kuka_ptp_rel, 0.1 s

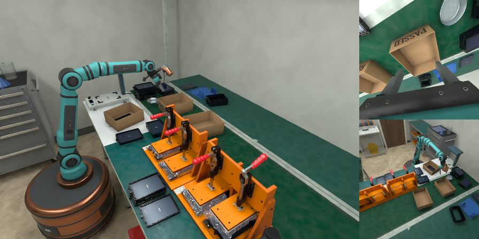R joints -5 11 87 -4 56 20, 867 62 236, 45 -2 -89, 20 98 8, 82. Base. Camera 168 -1445 967, 42 73 -54, 86 -51 -1

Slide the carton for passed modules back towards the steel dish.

PTP_REL {A1 0.24, A2 -0.39, A3 0.26, A4 1.35, A5 -1.04, A6 -4.57}
GRIP(83.4)
